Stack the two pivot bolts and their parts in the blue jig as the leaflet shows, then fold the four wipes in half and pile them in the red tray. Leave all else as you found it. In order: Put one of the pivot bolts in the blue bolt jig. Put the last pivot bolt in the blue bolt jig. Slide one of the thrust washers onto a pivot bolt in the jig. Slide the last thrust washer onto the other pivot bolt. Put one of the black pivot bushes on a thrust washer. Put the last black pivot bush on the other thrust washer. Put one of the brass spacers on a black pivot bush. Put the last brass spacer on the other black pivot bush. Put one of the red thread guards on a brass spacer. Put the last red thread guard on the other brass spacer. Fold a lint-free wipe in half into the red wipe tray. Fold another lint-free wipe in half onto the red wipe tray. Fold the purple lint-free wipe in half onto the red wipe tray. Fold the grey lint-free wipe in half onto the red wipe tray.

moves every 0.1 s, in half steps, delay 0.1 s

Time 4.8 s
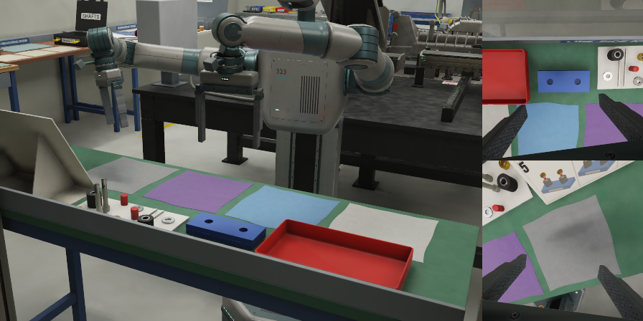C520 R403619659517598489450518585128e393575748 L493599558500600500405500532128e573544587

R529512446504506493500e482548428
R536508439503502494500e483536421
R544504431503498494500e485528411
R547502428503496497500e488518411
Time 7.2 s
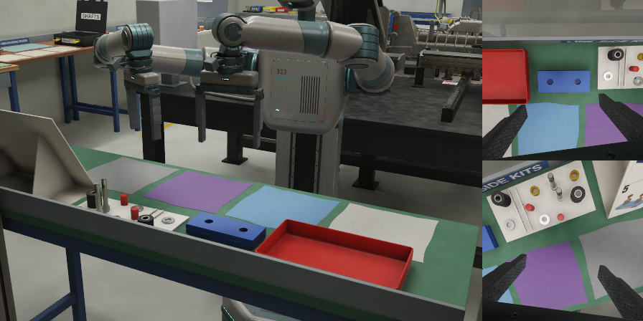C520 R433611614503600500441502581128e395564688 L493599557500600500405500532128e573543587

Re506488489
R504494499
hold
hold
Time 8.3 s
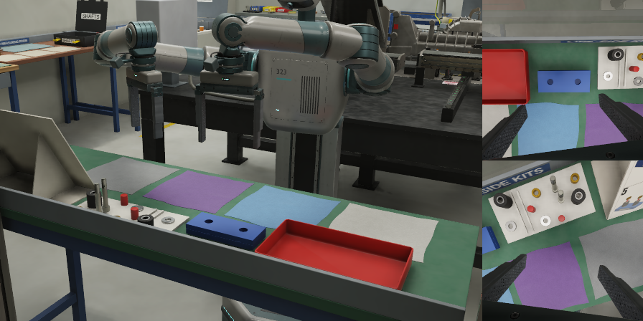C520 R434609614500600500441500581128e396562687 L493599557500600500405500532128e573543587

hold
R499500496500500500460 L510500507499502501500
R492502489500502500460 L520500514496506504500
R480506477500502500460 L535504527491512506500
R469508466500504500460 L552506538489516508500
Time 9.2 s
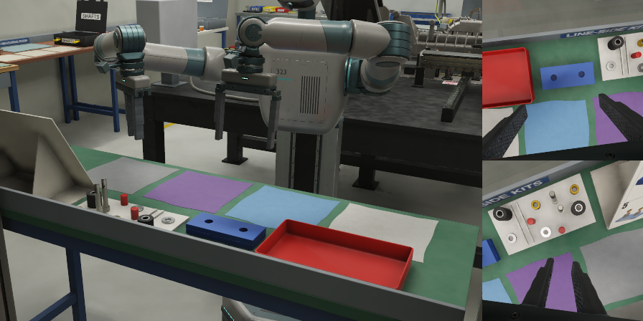C520 R426612605501600500443500582032e396563683 L504601565493599491410498544128e591541583

R444516440499506501500 L587512571480528514500
R444518440499506501500 L586512570480528514500
R442518442499506501500 L586512570482530513500
R442520442499506501500e520502455 L586512570482530513500
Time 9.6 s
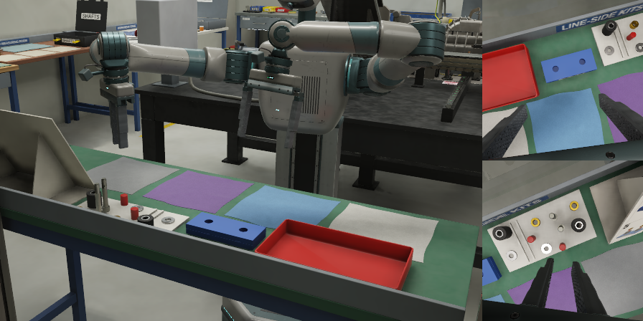C520 R417615596501600501445500584032e398565678 L517603576483597481418497557128e611540581

R451526447 L586512570482530513500
R461536457499504501500 L586512570483528514500
R475546472 L579512566483526514500
R486552486 L570510560486524511500e590516515
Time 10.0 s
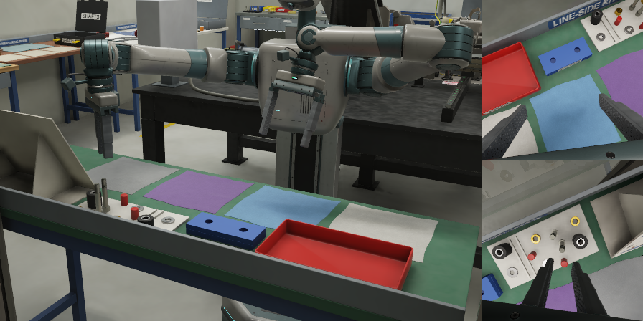C520 R410619588501600501448500585032e401565672 L530605586473593474428498570128e628542582

R494548494 L556508548489520508500
R499536499 L541504536491514506500
R501522501 L525502523
R501510501
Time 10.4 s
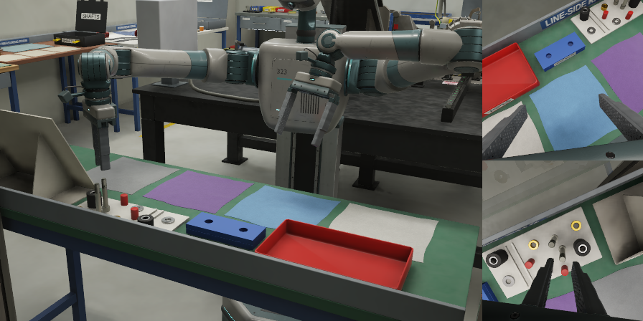C520 R408627587500600500448500585032e401569671 L538607594465589471436500577128e641544584

hold
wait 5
L503498503
hold
hold
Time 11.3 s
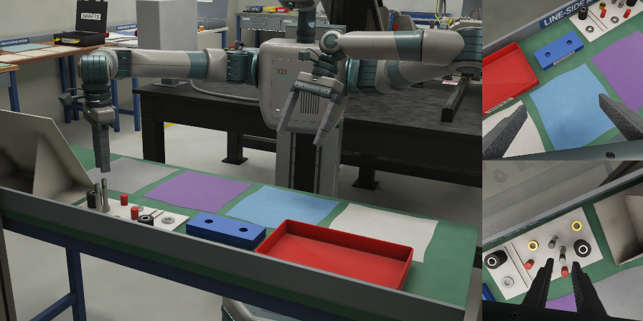C520 R408628587500600500448500585032e401569671 L539607594465589471437500577128e642544585

R501506501
R501514501
R501528501
R501538501
R501546501
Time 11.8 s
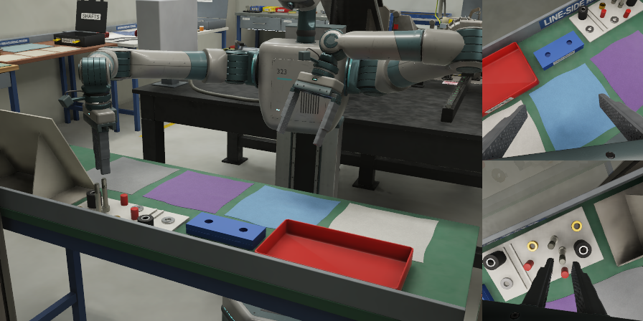C520 R408630587500600500448500585032e401570671 L539607594465589471437500577128e642544585

R501550501499500501500
R501550501
R501550501
R501542501
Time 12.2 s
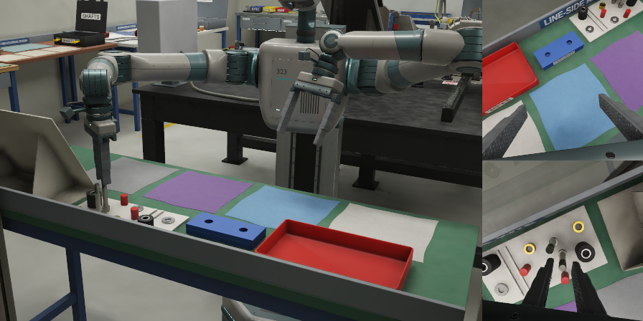C520 R408637586500600500448500585032e400574672 L539607594465589471437500577128e642544585

R501534501
R501520501
hold
hold
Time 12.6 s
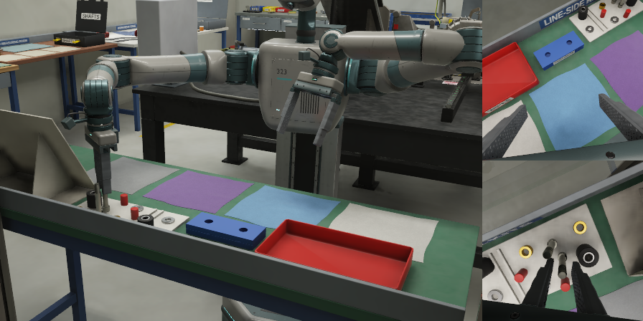C520 R408644586500600500448500585032e400577672 L539607594465589471437500577128e642544585

hold
hold
R501498501500500500493
hold
hold
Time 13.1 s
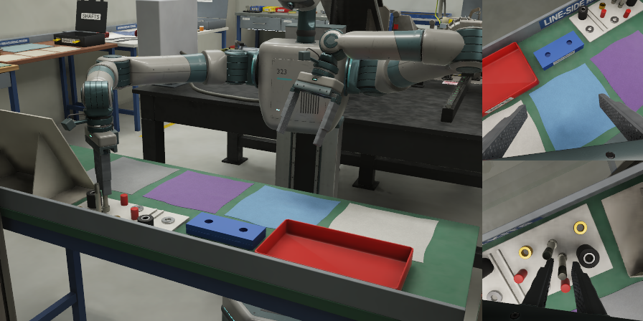C520 R408644586500600500448500585030e400577672 L539607594465589471437500577128e642544585

R503498503500500500493
hold
R503498503500500500493
hold
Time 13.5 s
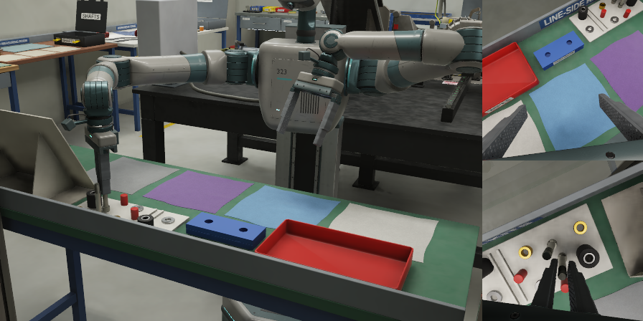C520 R408644587500600500448500585018e400577672 L539607594465589471437500577128e642544585

R501498501500500500495
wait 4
R501492501
R501484501
R501468501
R504454501
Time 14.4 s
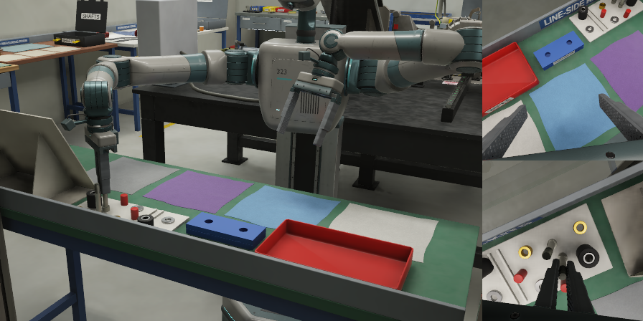C520 R408644587500600500448500585013e400577672 L539607594465589471437500577128e642544585

R504436501
R507426501
R517424497 L504498501
R533430490
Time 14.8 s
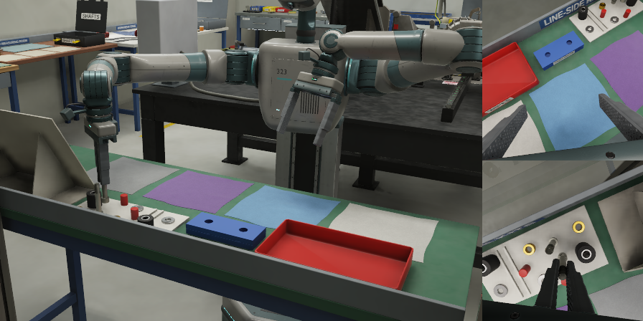C520 R408636586500600500448500585013e400574672 L539607594465589471437500577128e642544585

R558448479
R582466469
R602482464e534482444
R611492461e537490441
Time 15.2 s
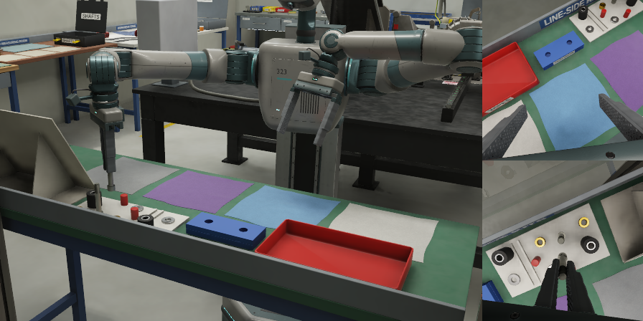C520 R415627584500600500448500585013e402570668 L539607594465589471437500577128e643544585

R615496460e541492437
R618496460e546496432
R619496458e550496431
R619498458
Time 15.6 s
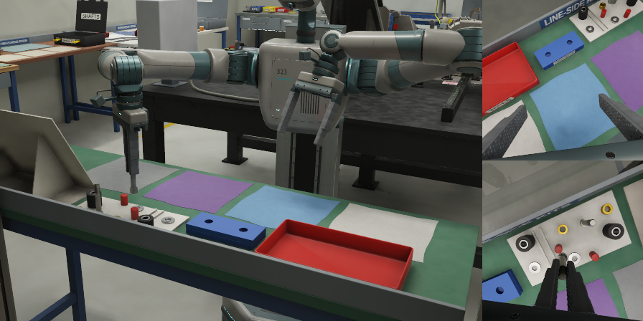C520 R432627577500600500448500585013e408568659 L539607594465589471437500577128e643544585

R616498458
R618498460
R618498460
R618496460 L500498503
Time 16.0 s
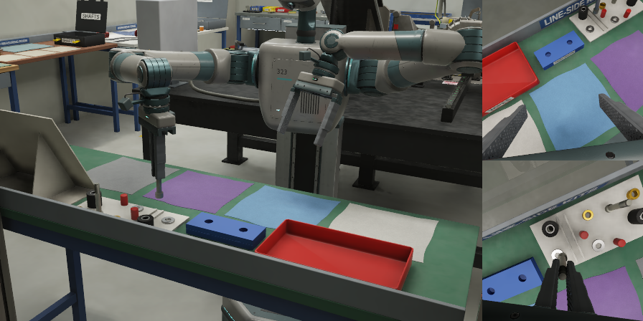C520 R450627571500600500448500585013e416567649 L539607594465589471437500577128e643544585

R616498458
R616498458
R616498458
R618498460
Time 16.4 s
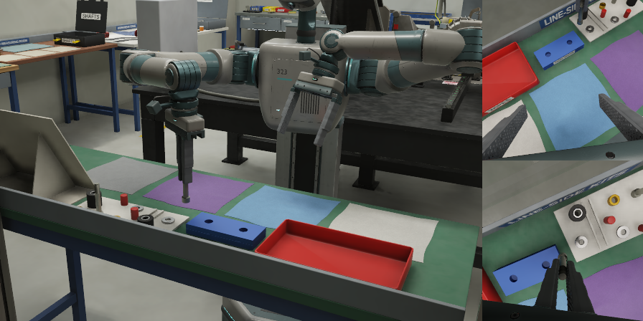C520 R468627564500600500448500585013e427567638 L539607594465589471437500577128e642544585

R618498460
R615498460
R611498461
R603500465
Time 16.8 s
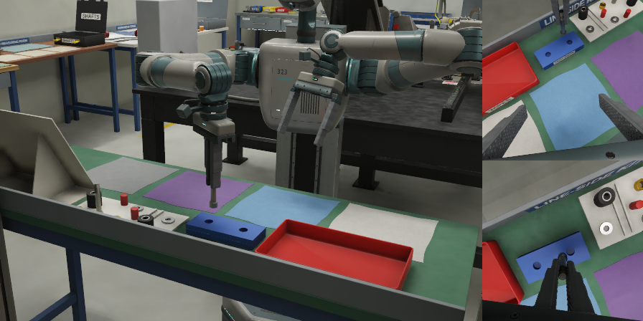C520 R486627557500600500448500585013e440567629 L539607594465589471437500577128e642544585

R586510471
R564522479
R538534487
R520540494
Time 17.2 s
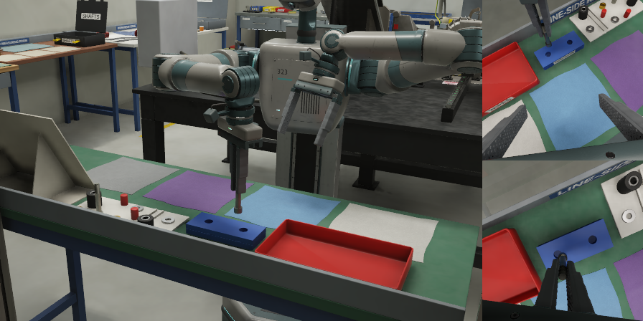C520 R501628552500600500448500585013e452567622 L540607594465589471437500577128e642544585

R507536499
R501528501
R500516503
hold
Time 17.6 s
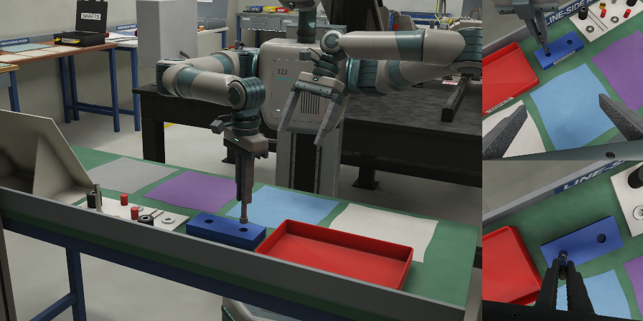C520 R503634551500600500448500585013e454571621 L539607594465589471437500577128e642544585

hold
hold
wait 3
R496498504
hold
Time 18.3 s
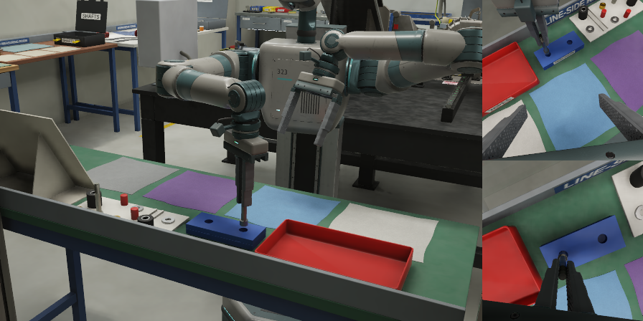C520 R503636551500600500448500585013e454572621 L540607594465589471437500577128e643544585

hold
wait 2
R500498503
R500502503
R500506506
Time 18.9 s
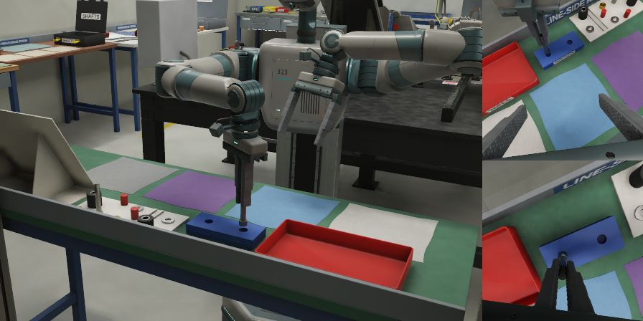C520 R503636551500600500448500585013e454572621 L540607594465589471437500577128e643544585

R500510506
R500512506
R500514503
R500516503
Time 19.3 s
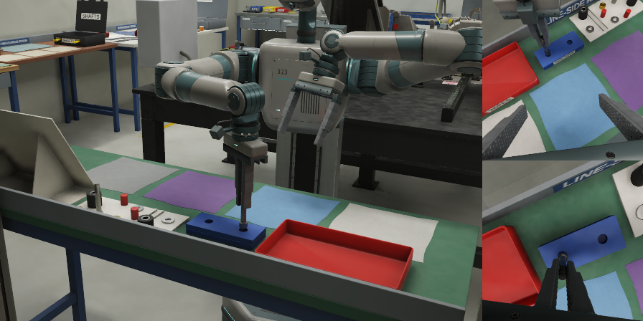C520 R503638551500600500448500585013e453572621 L539607594465589471437500577128e642544585

R500516503
R500516503
R499514504
R497512503
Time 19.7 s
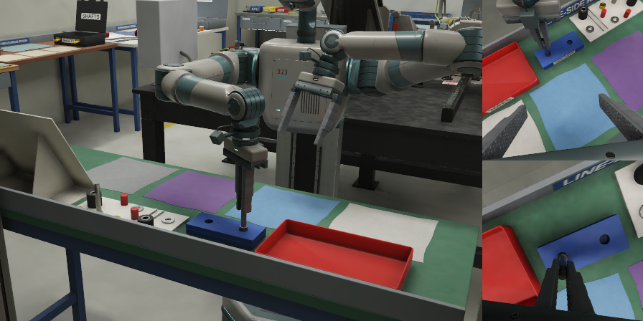C520 R503641551500600500448500585013e453574621 L540607594465589471437500577128e642544585

R497508503
hold
hold
R500498503
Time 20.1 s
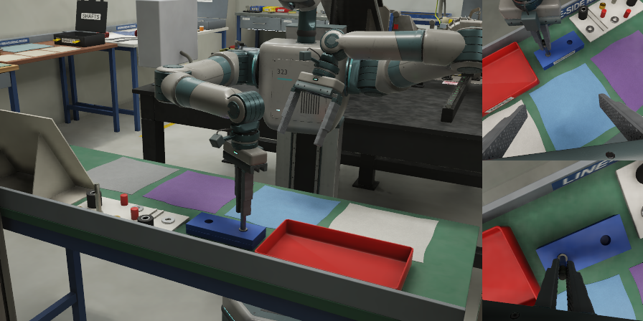C520 R503642551500600500448500585013e453575621 L539607594465589471437500577128e642544585

hold
hold
R500498503500500500519
hold
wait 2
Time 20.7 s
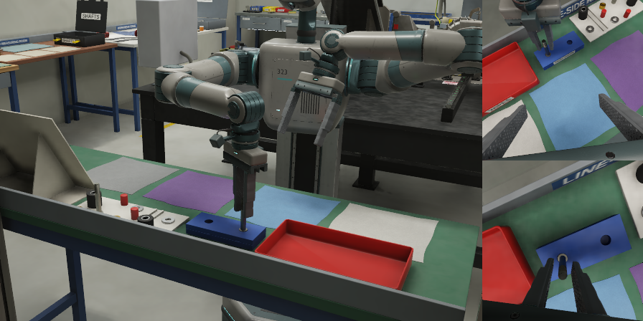C520 R503642551500600500448500585032e453575621 L540607594465589471437500577128e642544585

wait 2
R500492503e506494497
R500484503e506490497
R500470503e507478499
R500458503e507476499
R499442501
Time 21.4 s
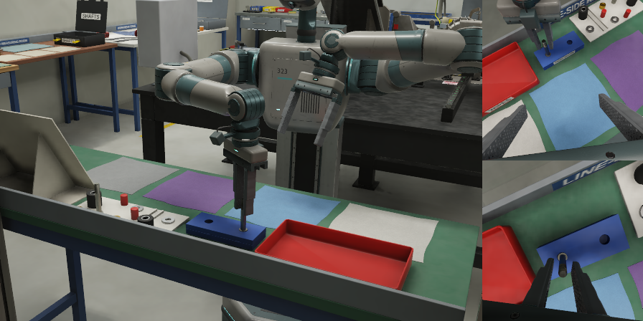C520 R503640551500600500448500585032e453574621 L539607594465589471437500577128e642544585

R497428503
R487422507
R474428511
R448444518
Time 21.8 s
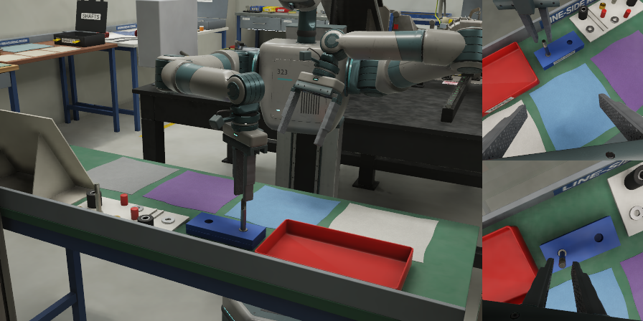C520 R502630551500600500448500585032e454568621 L540607594465589471437500577128e643544585

R422464524
R399480529
R389490533
R385494535
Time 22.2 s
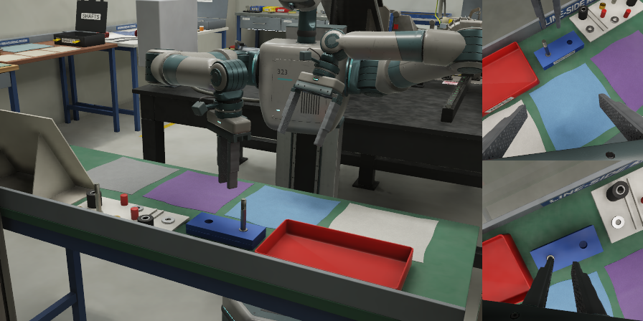C520 R491624555500600500448500585032e446564625 L540607594465589471437500577128e643544585

R384498536
R382498535
R382498535
R382498535
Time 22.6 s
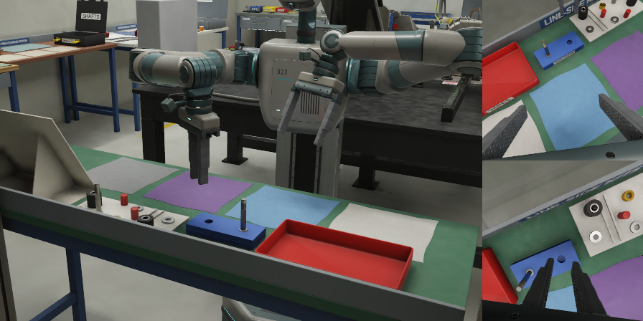C520 R473624559500600500448500585032e433565633 L539607594465589471437500577128e643544585

R382498535
R382498535
R382498535
R382498535
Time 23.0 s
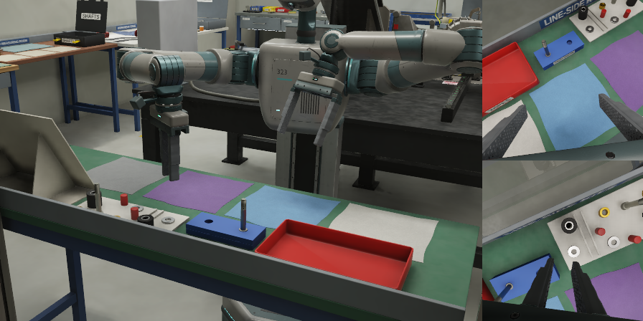C520 R454624564500600500448500585032e423566642 L539607594465589471437500577128e643544585

R384498536
R384498536
R384498536
R385498535e466498542
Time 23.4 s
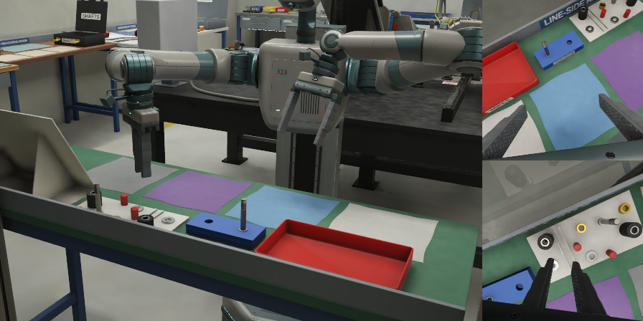C520 R436624569500600500448500585032e415567650 L539607594465589471437500577128e643544585

R385498535
R388496532
R394498532
R408502529
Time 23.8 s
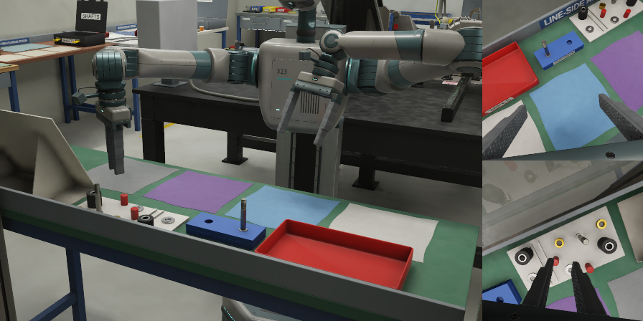C520 R418624574500600500448500585032e409567658 L539607594465589471437500577128e643544585

R425510524
R449522517
R470532510
R489532506
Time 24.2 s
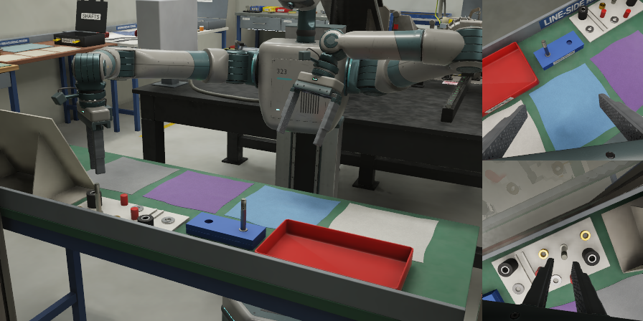C520 R407626578500600500448500585032e406568662 L539607595465589471437500577128e643544585

R497528503
hold
hold
hold
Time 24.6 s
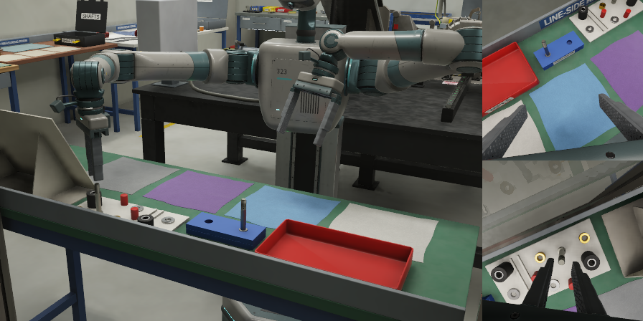C520 R406630578500600500448500585032e405570663 L539607594465589471437500577128e642544585

hold
hold
hold
R504498501
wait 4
